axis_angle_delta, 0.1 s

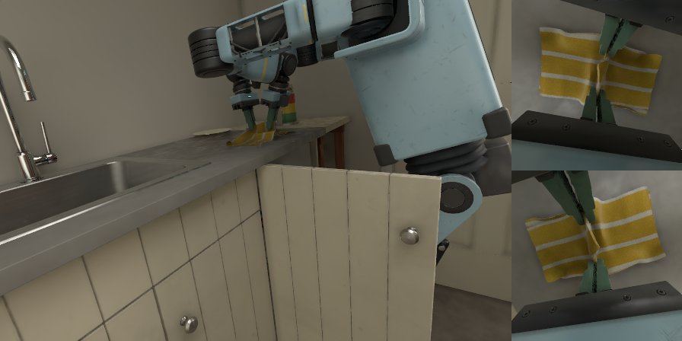R 496 14 960, -19 0 -98, 4 100 0, 3. L 413 19 962, 34 0 -94, -3 -100 -1, 5. Base. Camera -97 839 1064, 57 -78 -26, -82 -56 -12

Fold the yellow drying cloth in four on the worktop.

right position: 0.0 0.0 1.4; gripper: 0.0
left position: 0.0 0.0 1.4; rotation: 0.43 0.73 -0.53 0.1; gripper: 0.0
base: 0.0 0.0 0.0
